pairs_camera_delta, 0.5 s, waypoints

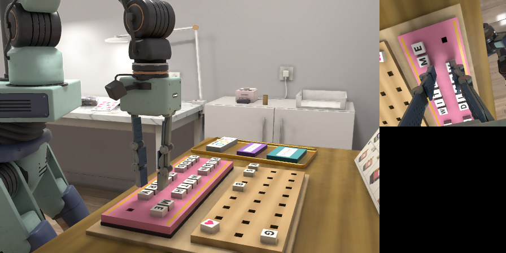R -69 92 703, 0 98 20, -92 -8 38, 31. Base. Camera 307, 0 -98 -20

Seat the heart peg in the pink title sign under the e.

position x=+102 y=+33 z=-97 rotation rx=+0.1 ry=+13.0 rz=+2.4
